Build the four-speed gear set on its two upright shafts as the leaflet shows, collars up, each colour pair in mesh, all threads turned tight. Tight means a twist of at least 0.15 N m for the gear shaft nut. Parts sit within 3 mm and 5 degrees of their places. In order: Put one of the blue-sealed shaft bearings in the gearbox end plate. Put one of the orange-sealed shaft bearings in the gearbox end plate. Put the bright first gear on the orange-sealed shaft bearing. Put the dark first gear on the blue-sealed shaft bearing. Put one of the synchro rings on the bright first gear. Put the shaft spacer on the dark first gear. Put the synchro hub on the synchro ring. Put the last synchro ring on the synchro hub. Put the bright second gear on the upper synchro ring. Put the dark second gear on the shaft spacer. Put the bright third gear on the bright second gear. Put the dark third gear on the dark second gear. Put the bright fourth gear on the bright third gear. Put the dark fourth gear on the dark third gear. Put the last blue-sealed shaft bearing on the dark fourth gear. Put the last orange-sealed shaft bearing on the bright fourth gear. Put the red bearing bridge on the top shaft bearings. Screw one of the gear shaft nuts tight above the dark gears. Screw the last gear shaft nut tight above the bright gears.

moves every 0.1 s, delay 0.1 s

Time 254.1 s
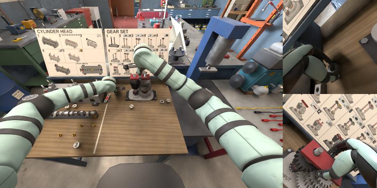C549 R497588366500600500499500600046t513510605i518569606m504569605e556569304 L450632371500600500527500404012t513479604i513444605m505463561e407567294 E499541

Rt500495500m500504500 Lt501490498i501509498m500500497
Ri500502500
Lm500500497
hold
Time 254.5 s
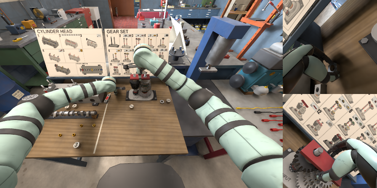C549 R497588366500600500499500600055t513505605i518573606m504573605e556569304 L450632371500600500527500404012t513478604i513443605m505463557e407567294 E499541

hold
Lm500500498
hold
hold
Lm500499498
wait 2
R501486498 L501488498
R502474497 L503477498500499500500e499487503
